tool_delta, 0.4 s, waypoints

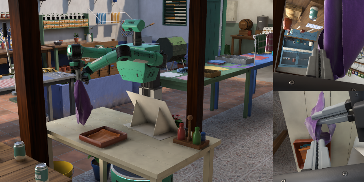R -422 508 2496, 5 100 -4, 59 0 81, 2. L -446 567 2524, -37 43 -83, 91 -1 -41, 2. Base. Camera 887, 0 24 97, 100 1 0

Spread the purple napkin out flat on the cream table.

R500501500500500500498 L500500500501499499498 B500500500
